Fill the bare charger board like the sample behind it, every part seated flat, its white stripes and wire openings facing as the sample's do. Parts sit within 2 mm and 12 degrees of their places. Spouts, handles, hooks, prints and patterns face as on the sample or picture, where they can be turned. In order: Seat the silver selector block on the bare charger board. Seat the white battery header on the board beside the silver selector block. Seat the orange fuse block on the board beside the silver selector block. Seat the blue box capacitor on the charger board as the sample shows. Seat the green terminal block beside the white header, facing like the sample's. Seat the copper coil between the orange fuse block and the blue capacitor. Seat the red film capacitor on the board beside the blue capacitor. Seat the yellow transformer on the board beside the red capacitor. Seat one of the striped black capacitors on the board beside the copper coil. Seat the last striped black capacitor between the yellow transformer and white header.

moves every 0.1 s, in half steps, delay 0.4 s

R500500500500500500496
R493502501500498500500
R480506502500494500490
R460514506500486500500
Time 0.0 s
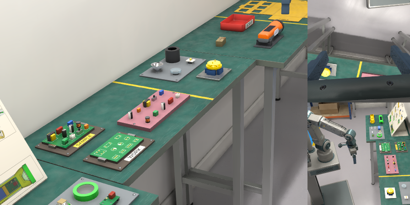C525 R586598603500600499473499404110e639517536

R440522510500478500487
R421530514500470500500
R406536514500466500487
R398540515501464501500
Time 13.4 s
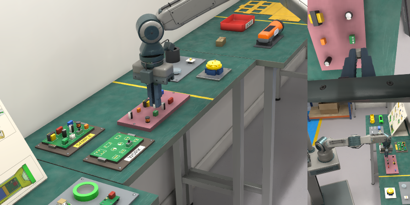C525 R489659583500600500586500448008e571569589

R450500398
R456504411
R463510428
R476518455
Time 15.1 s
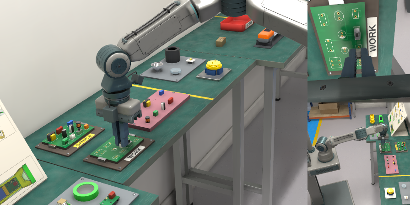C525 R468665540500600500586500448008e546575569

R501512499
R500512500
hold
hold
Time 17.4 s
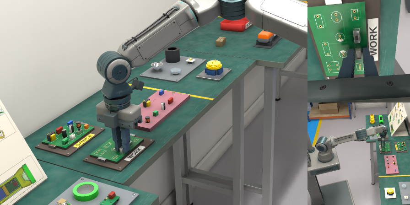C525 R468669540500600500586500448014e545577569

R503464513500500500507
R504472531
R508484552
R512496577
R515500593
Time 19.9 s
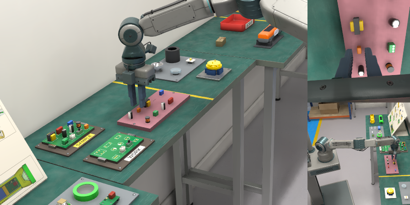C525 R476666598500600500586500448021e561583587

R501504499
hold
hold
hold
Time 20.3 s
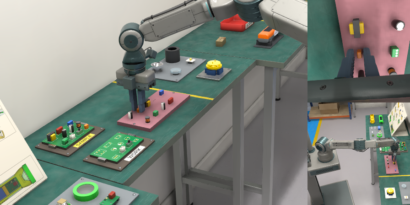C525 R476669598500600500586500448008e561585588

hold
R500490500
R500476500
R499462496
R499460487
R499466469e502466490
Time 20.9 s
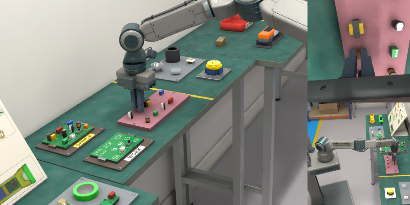C525 R476669598500600500586500448007e561585588

R500476449
R499488426
R498496411
R496500402
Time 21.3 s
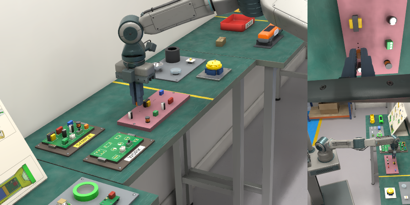C525 R476662596500600500586500448007e562582587

R498500401
R498500401
R499500405
R499504418
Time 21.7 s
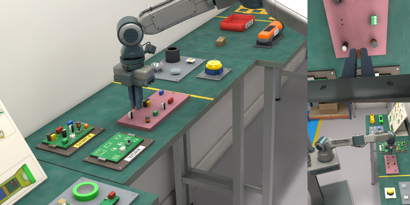C525 R476660581500600501586500448007e561576585

R498508435
R498518459
R499526477
R501524492
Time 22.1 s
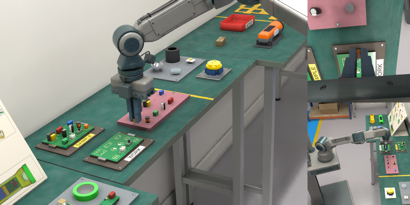C525 R476660561500600501586500448007e558572580

R500514497
R500506500
hold
hold
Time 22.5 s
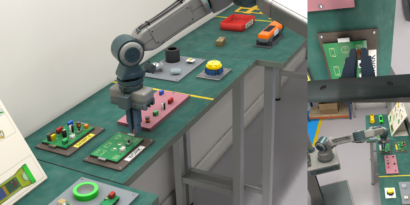C525 R476664554500600500586500448007e555572577

hold
R500504500
R500510500e497500497
R499514499e496502496
R500512500
R500512500
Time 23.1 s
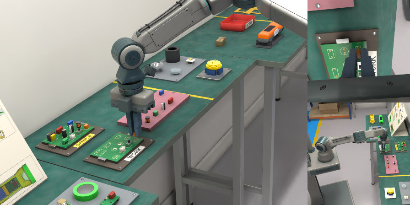C525 R476665554500600500586500448007e555573577

R501510501
R500508500
hold
hold
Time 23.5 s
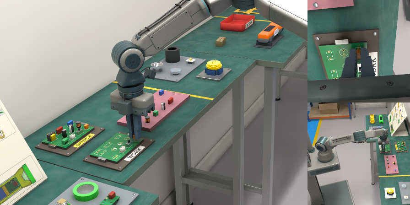C525 R476667553500600500586500448007e554574577

R500502500500500500510
R500502500500500500506
hold
R500500500
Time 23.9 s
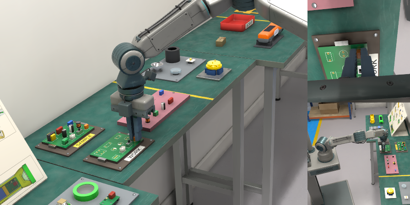C525 R476668553500600500586500448007e554574577

hold
hold
R500486500
R501472501
R502462506
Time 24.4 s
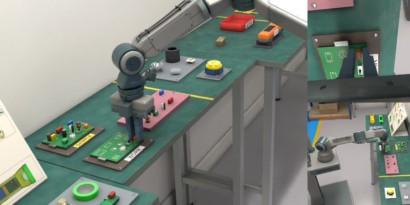C525 R476669553500600500586500448013e554574577

R505464514500500500508
R508472533
R514484555
R522494582
R528498601
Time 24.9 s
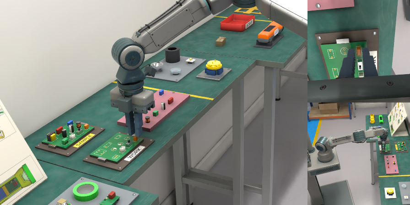C525 R476664554500600500586500448013e555572577

R530500610
R529500611
R527500609
R527500609e531512526
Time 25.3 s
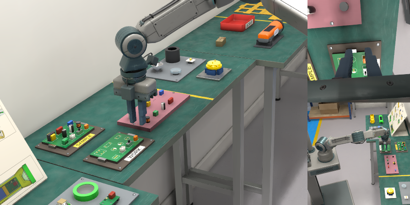C525 R478660564500600500586500448021e560571581

R530500610
R530500610
R529500608
R527500607
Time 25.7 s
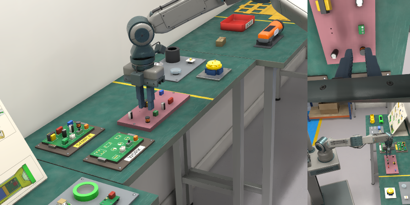C525 R484660587500600500586500448021e568573589

R525502595
R522504582
R515508556
R509510535
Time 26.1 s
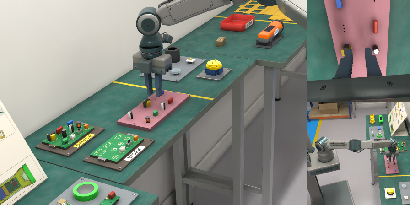C525 R490660609500600500586500448021e574577594

R503508513
hold
hold
R500500500
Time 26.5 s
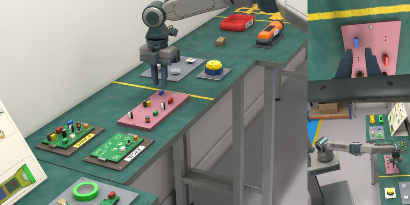C525 R494661626500600500586500448021e575583596

R500502500
R499512499
R497524500
R497530500
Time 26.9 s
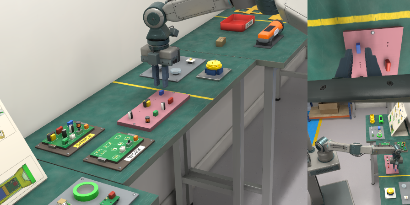C525 R494662627500600500586500448021e575584597

R500526500
R501518499
R500510500500500500479
R500506500
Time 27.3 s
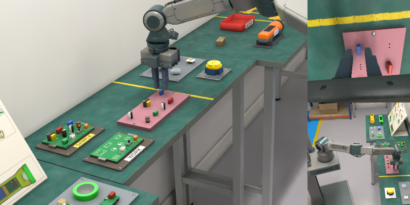C525 R494665627500600500586500448021e575585597

R500504500
hold
hold
R500492500
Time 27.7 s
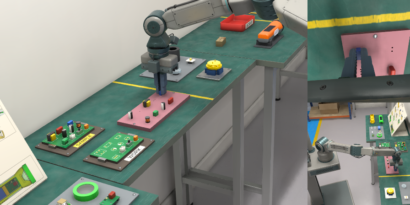C525 R494669627500600500586500448007e574588597

R499478499
R498464494
R495458486
R485464468
R475474447
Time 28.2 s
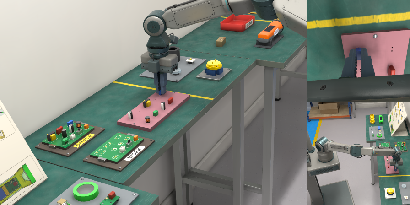C525 R494668627500600500586500448007e574588597

R464486423e477474480
R456496405e469474474
R452500398
R451500396
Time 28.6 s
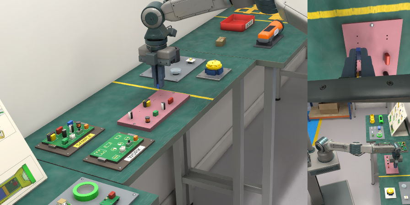C525 R492661623500600500586500448007e575583596

R451500396
R451500396
R451500396
R453500398
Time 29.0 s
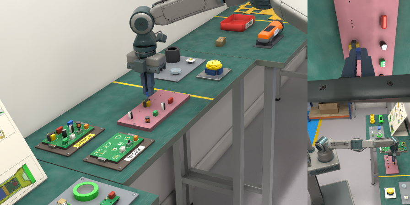C525 R483660604500600500586500448007e569578591

R453500398
R452500401
R459502414
R468508430
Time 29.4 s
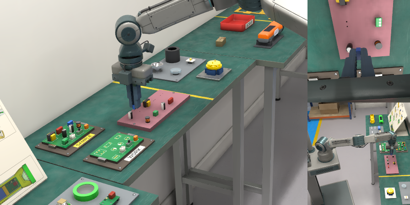C525 R474660583500600500586500448007e561577584

R480518456499500501500
R490526477
R496524493
R499514499
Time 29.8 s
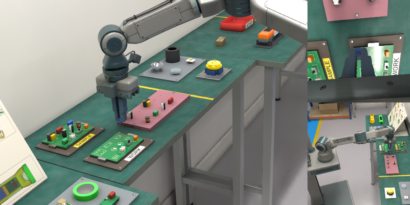C525 R465660564500600500586500448007e551578576

R500506500
hold
R500500500
hold
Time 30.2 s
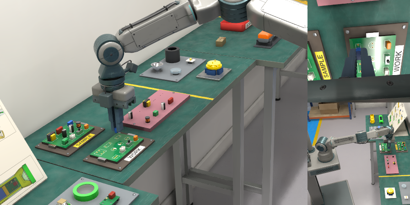C525 R463664559500600500586500448007e547581573

hold
R500504500
R500510500
R500514500
R500514500
R500512500
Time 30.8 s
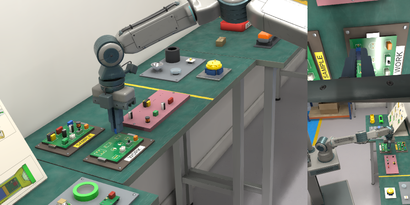C525 R463665560500600500586500448007e547581573

R500510500e495498494
R500506500e498496494
hold
hold
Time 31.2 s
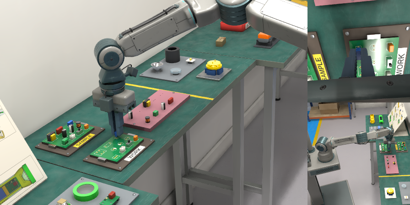C525 R463667559500600500586500448007e547582573

hold
R500502500500500500510
R500502500500500500506
hold
hold
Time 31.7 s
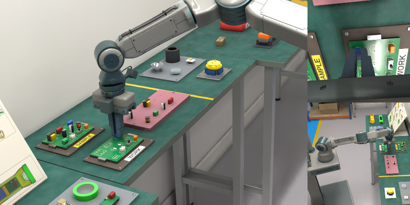C525 R463668559500600500586500448007e547582573

hold
hold
R500486500
R501472501
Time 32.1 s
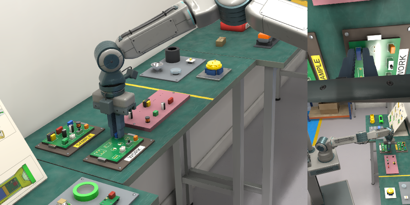C525 R463669559500600500586500449013e546582573

R504462504
R509462510500500500511
R521472524
R537486542
R553496563
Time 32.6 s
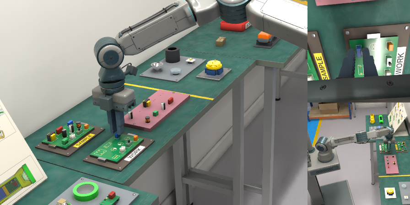C525 R463665560500600500586500449013e547581573

R565500576
R571500581
R570500579
R564502572
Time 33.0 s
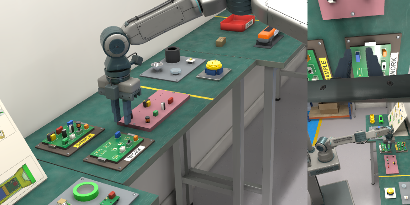C525 R468660566500600500586500448024e552577576

R554504561
R536508543
R523512525
R509510510
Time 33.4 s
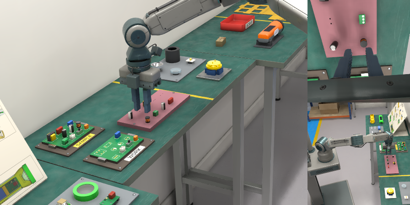C525 R482660582499600500586500448024e565573586

R504504504501500499500
hold
hold
R500512500
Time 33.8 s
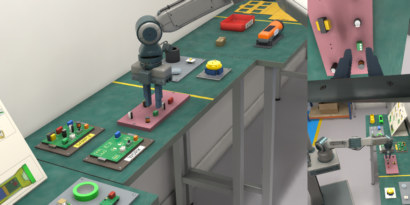C525 R489662590499600500586500448024e572573591

R503524500
R501530499
R501524499
R500516500
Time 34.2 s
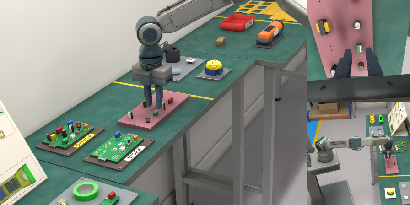C525 R489663590500600500586500449024e572573591

R500510500500500500476
R500506500
R500506500
hold
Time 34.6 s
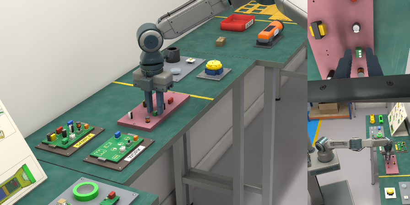C525 R489668590500600500586500449024e572575592

hold
R500492500
R500480500
R500464500500502500500e503474492
R499458496500510500500
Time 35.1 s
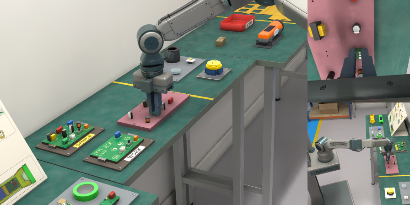C525 R489668590500600500586500449010e571576592

R493462483500538500500
R485474468500570500500
R476486446499596501500
R468496430499608501500e463480464
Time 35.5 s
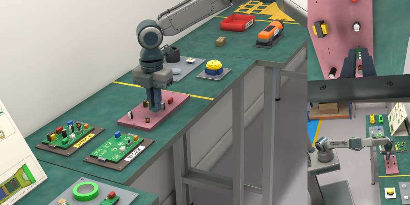C525 R489664590500600500585500448010e572574591

R464500423500612500500e458492465
R462500421500612500500e461502471
R464500423499614501500e462502469
R464500423500614503500e462506469
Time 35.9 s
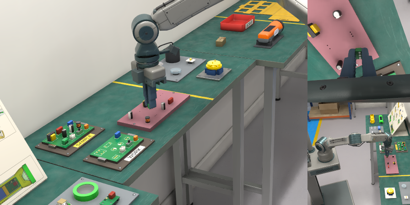C525 R486659582500600500548500412010e569568586

R464498423499614501500e462508469
R464500423499614501500e461510468
R465500424499614501500e461514468
R464500423499614501500e460514463
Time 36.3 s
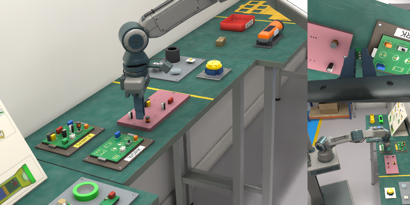C525 R479659566500600500471500404010e561567580

R464500423499614501500e458516462
R465500424500612500500e459512456
R470504436500606500500e465516464
R476508449500596503500e471510467
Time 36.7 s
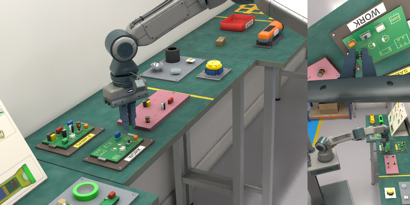C525 R471659550500600500412500453010e553569573

R485518468500570503500e480510478
R493524483499540501500
R496524493500516500500
R500514500500506500500
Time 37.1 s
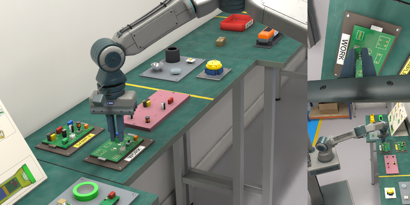C525 R465660536500600500404500527010e545572565

R500506500
hold
hold
hold
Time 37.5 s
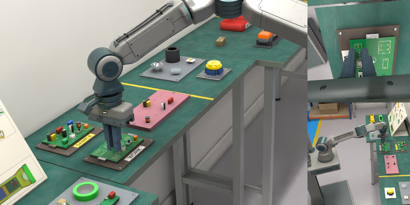C525 R463664533500600500414500551010e542574561

R501506501
R503512500
R503514500
R500512500
R500512500
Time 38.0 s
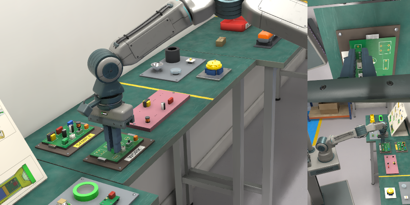C525 R463665533500600500414500552010e541574561

R500510500
R500506500
hold
hold
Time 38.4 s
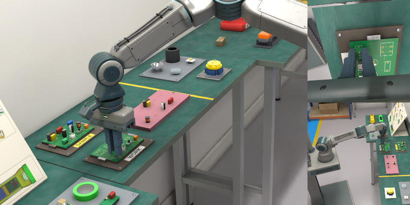C525 R464667533500600500414500552010e541576562

R500502500500500500510
R500502500500500500506
hold
hold
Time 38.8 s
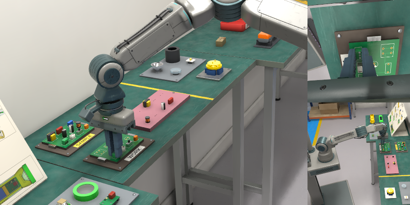C525 R463668533500600500414500551010e541576562

hold
hold
R500486500
R500472500
